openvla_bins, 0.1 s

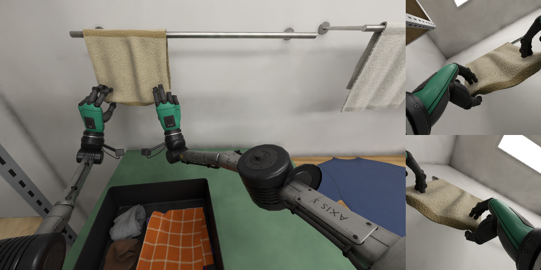R -153 -143 579, -27 -79 55, 1 -57 -82, 38, tips 15 19 124, 24 71 125, 6 72 125, -10 41 66, -21 39 60. L -326 -140 572, 19 -81 56, -2 57 82, 37, tips 15 -18 124, 24 -69 125, 6 -72 125, -10 -40 66, -21 -39 60. Base. Head -9 31. Camera 1435, 0 -84 -55

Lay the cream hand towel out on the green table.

128 128 129 130 128 128 80 128 129 128 128 127 128 128 127 128 128 128 128 128 128 128 128 129 129 128 128 128 76 128 126 128 128 129 128 128 129 128 128 128 128 128 128 128 128 128 128 128 128
